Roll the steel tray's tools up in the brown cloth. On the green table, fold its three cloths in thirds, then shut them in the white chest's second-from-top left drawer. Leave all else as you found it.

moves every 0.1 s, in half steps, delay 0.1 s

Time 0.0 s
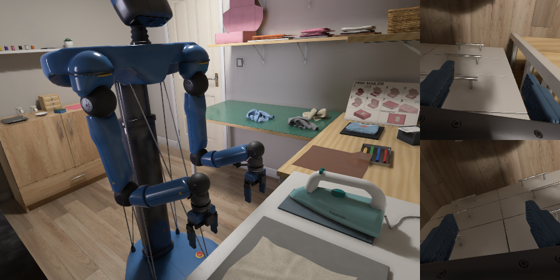C521 R486666430500600500573500568094e414629455 L544664491500600500573500568094e481630534

hold
E509495
E532482
E565463
E597444
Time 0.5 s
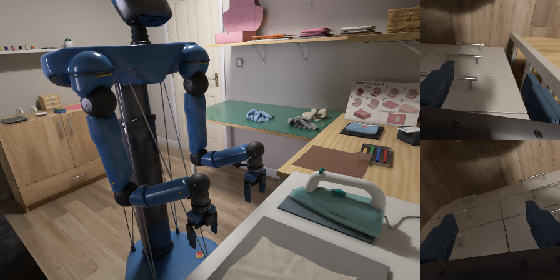C521 R486666430500600500573500568094e414629455 L544664491500600500573500568094e481630534

E622429
E635422
E634423
E618433
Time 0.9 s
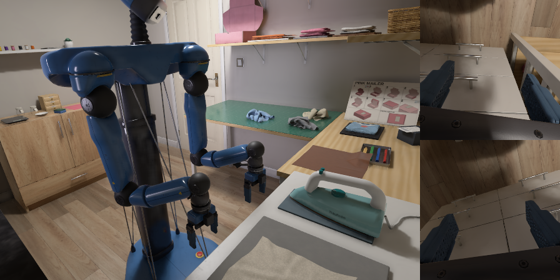C521 R486666430500600500573500568094e414629455 L544664491500600500573500568094e481630534

E590449
E554469
hold
hold
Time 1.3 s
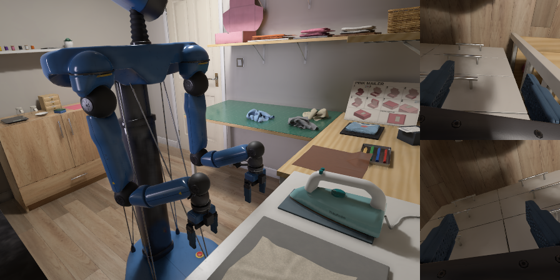C521 R486666430500600500573500568094e414629455 L544664491500600500573500568094e481630534

hold
hold
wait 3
R500494500 L500494500
R500484500e500484500 L500484500e500484500
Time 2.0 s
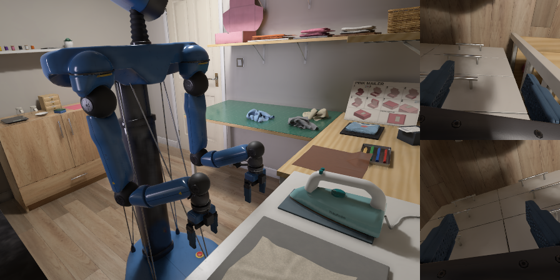C521 R486666430500600500573500568094e414629455 L544664491500600500573500568094e481630534

R500472500e500470500 L500472500e499470502
R500464500e500462500 L500464500e499462502
R499456502e500460500 L499456502e500460500
R500446500e503458499 L500446500e504458497
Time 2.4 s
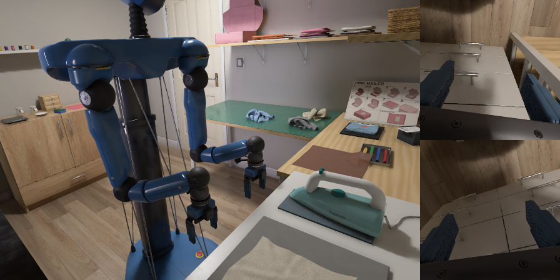C521 R486659430500600500573500568094e414624455 L544657491500600500573500568094e481625534

R500452500e503458499 L500452500e503458499
R500460500e500460500 L500460500e500460500
R500462500e500460500 L500462500e500460500
R500460500e500460500 L500458500e500460500
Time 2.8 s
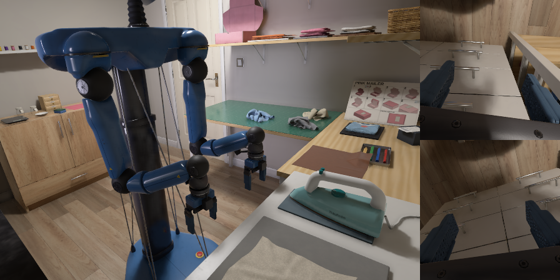C521 R486648430500600500573500568094e414613455 L544646491500600500573500568094e481613533

R500458500e500460500 L500458500e500460500
R500460500e500460500 L500462500e500460500
R500460500e500460500 L500460500e500460500
R500462500e500460500 L500462500e499460502
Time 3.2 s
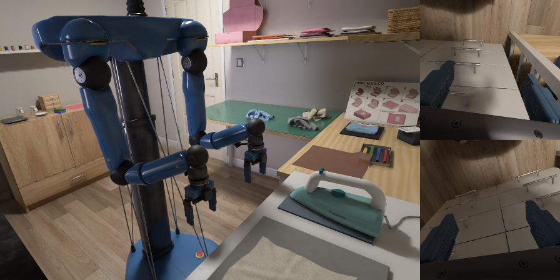C521 R486640430500600500573500568094e414606455 L544638491500600500573500568094e481606533

R500460500e500460500 L500460500e500460500
R500460500e500460500 L498460499e500460500
R500460500e500460500 L500460500e500460500
R500460500e500460500 L500460500e500460500
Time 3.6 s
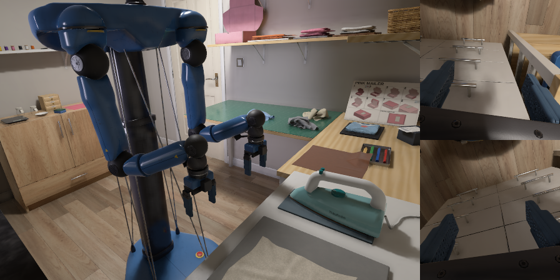C521 R486631430500600500573500568094e414597455 L544629491500600500573500568094e481598533

R500458500e500460500 L500458500e500460500
R500458500e500460500 L500458500e500460500
R500462500e500460500 L500462500e499460502
R500464500e497460501 L499464502e497460501
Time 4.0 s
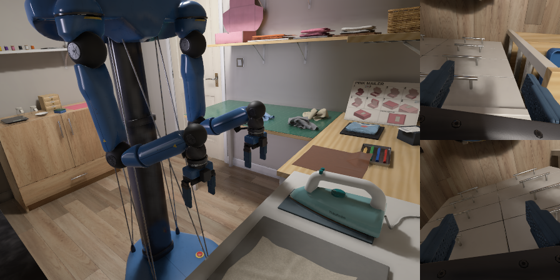C521 R486622430500600500573500568094e414588455 L544620491500600500573500568094e481589533

R500470500e497460501 L499470502e496460503
R500478500e497468501 L500478500e496468503
R499488502e497484501 L500488500e499484502
hold
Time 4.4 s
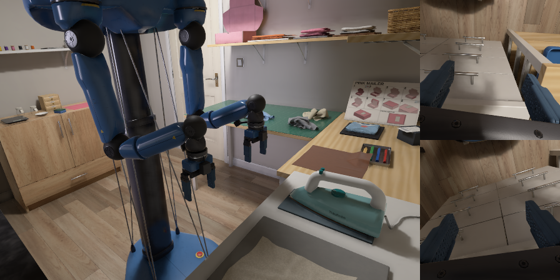C521 R486616430500600500573500568094e414579455 L544615491500600500573500568094e481580534

hold
hold
hold
E488508
E462524
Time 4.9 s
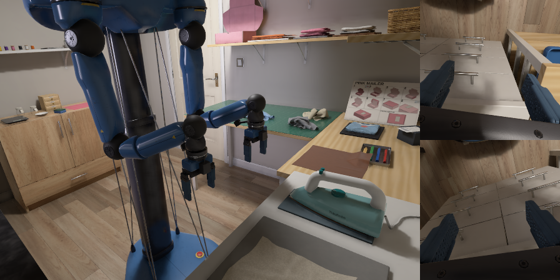C521 R486616430500600500573500568094e414579455 L544615491500600500573500568094e481580534

E429544
E401562
E386571
E389570
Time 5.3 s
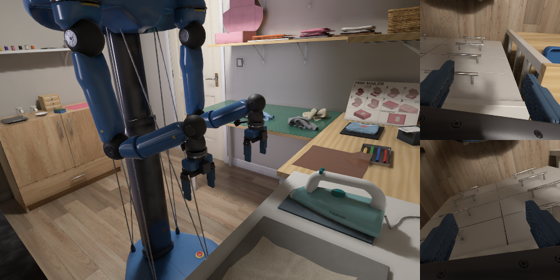C521 R486616430500600500573500568094e414579455 L544614491500600500573500568094e481580534

E410556
E444535
hold
hold
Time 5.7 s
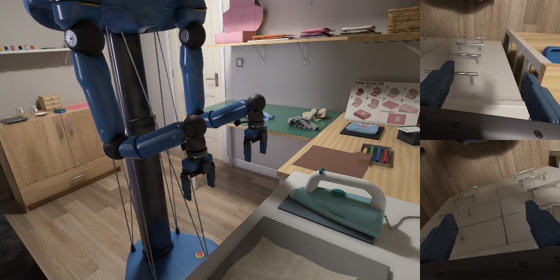C521 R486616430500600500573500568094e414579455 L544614491500600500573500568094e481580534

hold
hold
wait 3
B500503500
B501509501
